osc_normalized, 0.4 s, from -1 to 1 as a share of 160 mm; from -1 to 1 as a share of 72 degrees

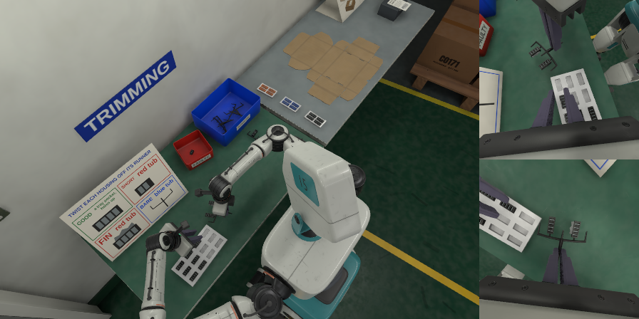R 390 47 856, 0 0 -100, 47 -89 0, 6. L 409 201 880, -4 -46 -89, -100 8 0, 23. Base. Camera 22 319 2141, 33 -34 -88, -77 -63 -4

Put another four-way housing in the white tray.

[0.078, 0.003, 0.016, -0.006, -0.001, 0.408, 1.00, 0.032, -0.343, 0.033, -0.009, -0.001, -0.240, 0.64, 0.000, 0.000, 0.000]
